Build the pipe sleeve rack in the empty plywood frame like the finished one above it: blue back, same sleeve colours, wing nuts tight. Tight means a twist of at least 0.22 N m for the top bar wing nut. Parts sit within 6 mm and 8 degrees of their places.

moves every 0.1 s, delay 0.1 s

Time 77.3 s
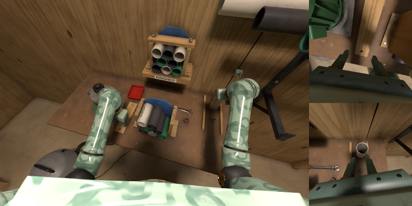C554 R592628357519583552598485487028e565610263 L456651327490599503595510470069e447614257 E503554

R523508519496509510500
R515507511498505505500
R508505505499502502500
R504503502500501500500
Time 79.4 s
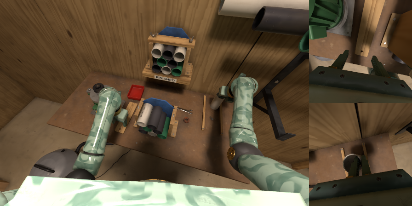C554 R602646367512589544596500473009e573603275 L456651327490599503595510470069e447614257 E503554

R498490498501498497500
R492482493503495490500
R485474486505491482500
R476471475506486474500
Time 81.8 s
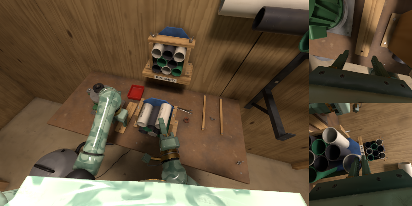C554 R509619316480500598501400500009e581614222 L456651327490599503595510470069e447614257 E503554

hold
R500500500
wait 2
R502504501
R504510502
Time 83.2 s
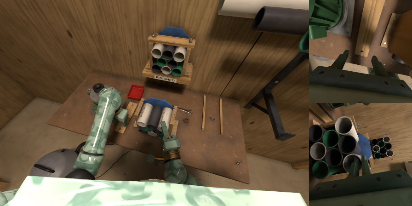C554 R512631319479501598500400501016e582614226 L456651327490599503595510470069e447614257 E503554

hold
hold
hold
R500499499
R499499495
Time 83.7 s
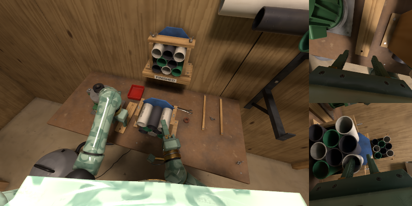C554 R512631319479501598500400501036e583614226 L456651327490599503595510470069e447614257 E503554

R498500490
R498500484498501500500
R501501480496503499500
R512505480490507496500
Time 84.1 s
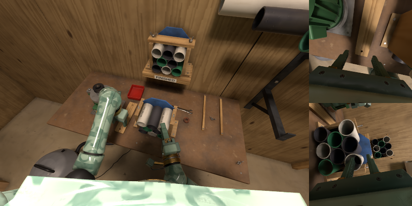C554 R512631314480503598500400503036e583614223 L456651327490599503595510470069e447614257 E503554

R527509485483511494500
R543514495477515494500e497495475
R553519504474517494500
R556520513473517496500
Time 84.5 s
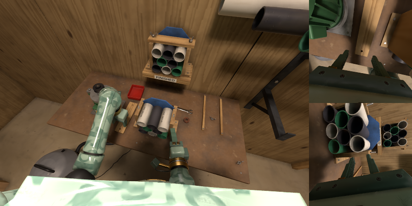C554 R526636309499531595495405531036e582612211 L456651327490599503595510470069e447614257 E503554

R556518521473517498494
R553515528474515500500e484509526
R550512532475514503500e483510538
R550510534475512505500
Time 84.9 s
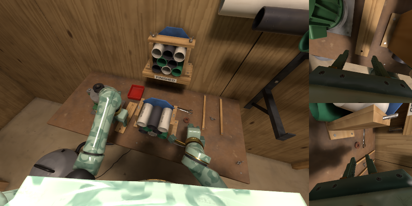C554 R549644319519565574503424565030e577614215 L456651327490599503595510470069e447614257 E503554

R548509533475510507500
R548510532475509509500
R546510530476507511500
R543511525477505511500
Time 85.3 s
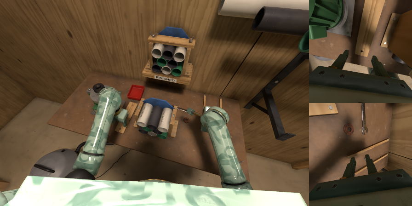C554 R570649334519589542521454587030e570616237 L456651327490599503595510470069e447614257 E503554

R539511519478503511500
R532511513480502510500
R524510509483501509500
R515508504488501506500
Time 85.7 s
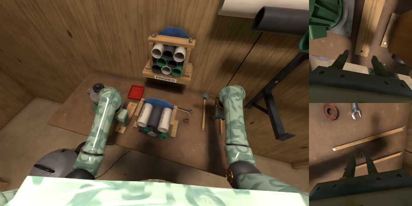C554 R585654342505599511528488595030e571610263 L456651327490599503595510470069e447614257 E503554

R508506501492500503500
R503503500496500501500
hold
R500500499500500500500
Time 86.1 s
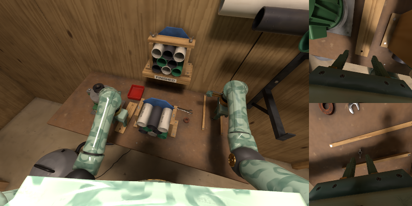C554 R588656343500600500529500596030e574605272 L456651327490599503595510470069e447614257 E503554

hold
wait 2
R502499493501494499500 L501506502
R505499485503486497500 L502513505
R509500474505475495500 L502520508
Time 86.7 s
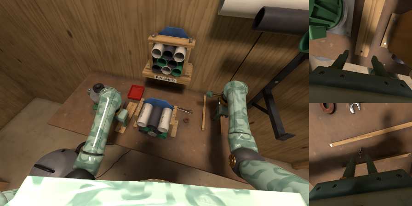C554 R588656342501600501525499597030e574606270 L456652327490599503595510470069e447614257 E503554

R510500465506466493500 L503524509
R512500460506459491500 L503525506
R512499460504456490520 L501523503
R511498460502455489500 L500517501
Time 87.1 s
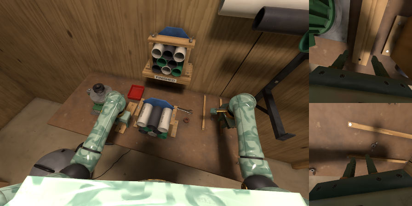C554 R593656328508599512478490597030e583612250 L457662331490599503595510470069e442613260 E503554

R511498459500454490500 L500512500500500500460
R511498458496454492500e543481454 L500506500500500500460
R512497456493455493500e541476460 L499503500500499500460
R511497455490457496500e541470465 L499503500500499500490
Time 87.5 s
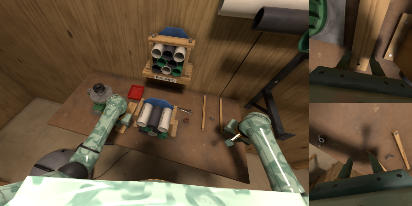C554 R598655311511597520420497560050e601607229 L457667332490599503595510470055e440613262 E503554

R511497454488459498500e539465472 L499503500501500500490
R510498457487462501500e533466480 L499500500501500500490
R508500464487467503500e526472488 L499494501501501499500
R506502476490476504500 L500481503504504495500
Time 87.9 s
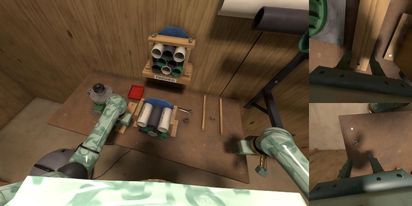C554 R603654291505599510400505502050e618594216 L457667331491600503595510470055e440613261 E503554

R504503487494486503500 L501468504509507490500e485502489
R502502494497493501500 L501457507515512485500
R500501497498497501500 L502450510519518481500
L505445510523523483500
